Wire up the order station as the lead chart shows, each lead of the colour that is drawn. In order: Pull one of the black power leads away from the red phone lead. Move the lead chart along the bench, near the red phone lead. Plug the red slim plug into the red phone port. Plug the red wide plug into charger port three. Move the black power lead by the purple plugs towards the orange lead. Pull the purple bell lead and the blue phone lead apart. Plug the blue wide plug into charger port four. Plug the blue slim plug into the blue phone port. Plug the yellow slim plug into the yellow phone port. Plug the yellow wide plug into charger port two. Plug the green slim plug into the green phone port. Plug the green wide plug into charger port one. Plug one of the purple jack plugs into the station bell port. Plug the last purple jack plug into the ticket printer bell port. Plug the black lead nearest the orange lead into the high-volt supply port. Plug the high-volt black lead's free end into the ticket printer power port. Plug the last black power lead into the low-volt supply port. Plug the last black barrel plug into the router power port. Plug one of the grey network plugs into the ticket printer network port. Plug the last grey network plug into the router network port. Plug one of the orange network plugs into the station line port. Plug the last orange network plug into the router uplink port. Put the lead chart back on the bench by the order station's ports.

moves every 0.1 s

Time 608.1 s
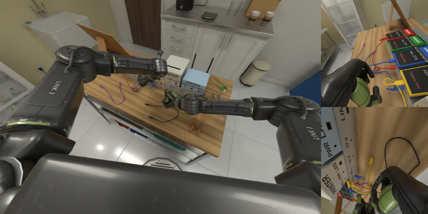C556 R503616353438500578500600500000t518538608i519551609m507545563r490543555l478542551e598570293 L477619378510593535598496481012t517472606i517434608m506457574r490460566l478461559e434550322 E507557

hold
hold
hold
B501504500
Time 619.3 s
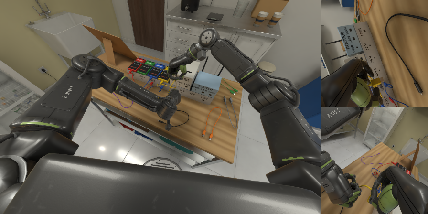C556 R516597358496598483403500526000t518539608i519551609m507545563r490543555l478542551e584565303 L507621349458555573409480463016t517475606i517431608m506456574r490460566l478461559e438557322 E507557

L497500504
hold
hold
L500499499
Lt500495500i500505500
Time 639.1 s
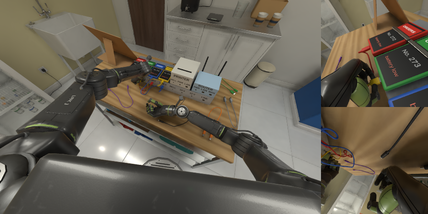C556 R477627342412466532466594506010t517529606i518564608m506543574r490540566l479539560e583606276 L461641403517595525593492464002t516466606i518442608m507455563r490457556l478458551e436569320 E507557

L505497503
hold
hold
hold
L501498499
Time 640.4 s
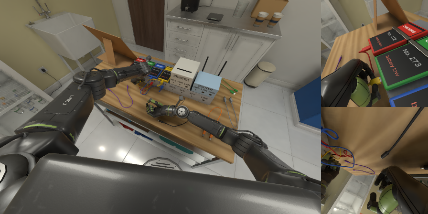C556 R476627342412466532466594505010t517529606i518564608m506543574r490540566l479539560e583606276 L460641402518595526593492464002t517466606i518442608m507455563r490457556l478458551e434569320 E507557

L502498501
L501498502
hold
L502499501
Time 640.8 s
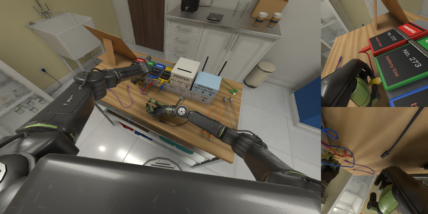C556 R476627342412466532466594506010t517529606i518564608m506543574r490540566l479539560e583606276 L460641402518595526593492464002t516466606i518442608m507455563r490457556l478458551e435569320 E507557

L503499501
L504498501
L504496501
L503496502
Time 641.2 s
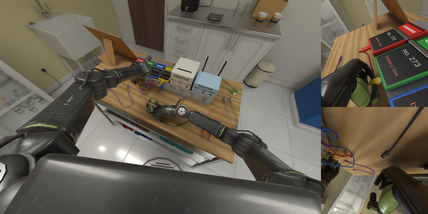C556 R476627342412466532466594505010t517529606i518564608m506543574r490540566l479539560e583606276 L461641402518595526593492464002t516466606i518442608m507455563r490457556l478458551e435569320 E507557

L502497503
L503497503
L504497503
hold
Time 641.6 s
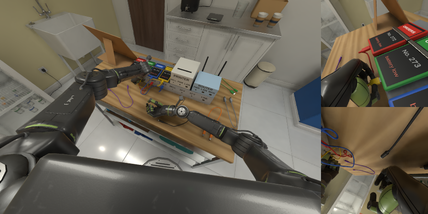C556 R476627342412466532466594506010t517529606i518564608m506543574r490540566l479539560e583606277 L461641403518595526593492464002t516466606i518442608m507455563r490457556l478458551e436569320 E507557

hold
L504498503
L504498504
L505497504
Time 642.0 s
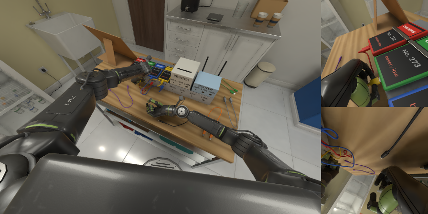C556 R477627342412466532466594506010t517529606i518564608m506543574r490540566l479539560e583606277 L461641403518595526593492465002t515466606i518442608m507455563r490457556l478458551e436569320 E507557

L506496503
L505496504
L505495504
L505496504
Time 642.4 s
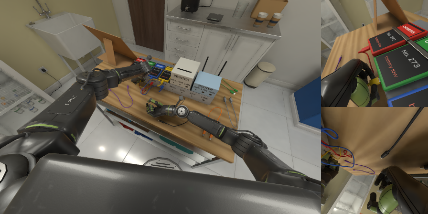C556 R477627343412466532466594506010t517529606i518564608m506543574r490540566l479539560e584606277 L461641403517595526593492465002t515466606i518442608m507455563r490457556l478458551e437569320 E507557

hold
hold
L501498500
L499499496
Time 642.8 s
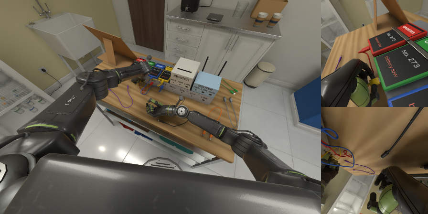C556 R476627342412466532466594505010t517529606i518564608m506543574r490540566l479539560e583606277 L461641403518595526593492464002t515466606i518442608m507455563r490457556l478458551e436569320 E507557

L499500496
L500501497
L501500498
L501499499
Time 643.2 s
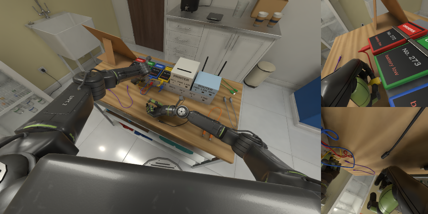C556 R476627342412466532466594505010t517529606i518564608m506543574r490540566l479539560e583606276 L460642402518595526593492464002t517466606i519442608m507455563r490457556l478458551e434569319 E507557

L501499500
L501499501
L501499501
L501499501
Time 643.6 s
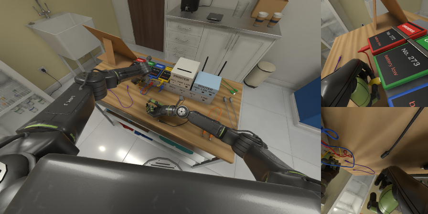C556 R476627342412466532466594506010t517529606i518564608m506543574r490540566l479539560e583606276 L461642402518595526593492464002t516466606i519442608m507455563r490457556l478458551e435570320 E507557

L500499501
hold
L501499501
L502500501
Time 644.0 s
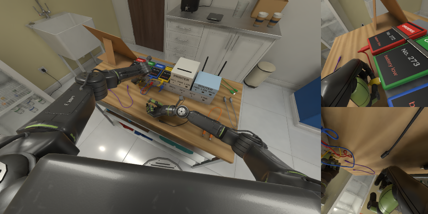C556 R476627342412466532466594506010t517529606i518564608m506543574r490540566l479539560e583606276 L461642403518595526593492464002t516466606i519442608m507455563r490457556l478458551e436570320 E507557

L502499501e506497501
L502497501
L501496501
L501497502
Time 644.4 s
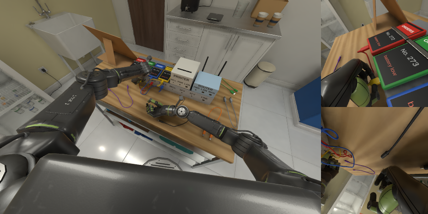C556 R476627342412466532466594505010t517529606i518564608m506543574r490540566l479539560e583606276 L461642403518595526593492464002t516466606i519442608m507455563r490457556l478458551e436569320 E507557

hold
L502498502
hold
hold
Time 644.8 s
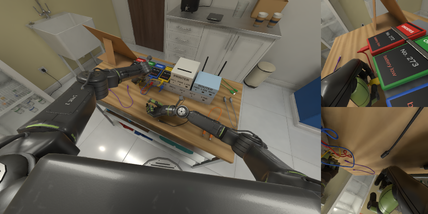C556 R476627342412466532466594506010t517529606i518564608m506543574r490540566l479539560e583606276 L461642403518595526593492464002t515466606i519442608m507455563r490457556l478458551e437569320 E507557

hold
hold
L503497503500499500500
L503497504499497501500
L504497504499497501500
